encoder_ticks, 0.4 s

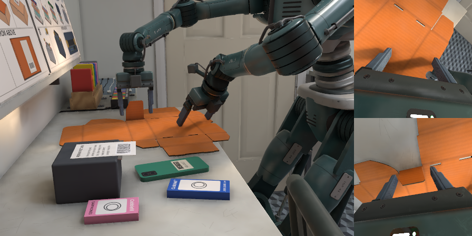R joints 83 21 -103 68 -88 71 -45, 548 -107 34, 0 6 -100, -100 -4 0, 80. L joints 65 34 -100 116 40 -44 33, 379 -22 18, 27 -56 -78, -90 -44 0, 99. Torso joints 393. Base. Camera 612 1005 302, -17 -95 -26, -98 18 -3
2991,2286,878,2825,1048,2852,1537,80,2783,2431,910,3364,2502,1544,2429,99,393,0,0,2048

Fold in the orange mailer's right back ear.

2989,2280,879,2813,1052,2853,1529,80,2782,2426,901,3337,2534,1560,2415,100,392,0,0,2048
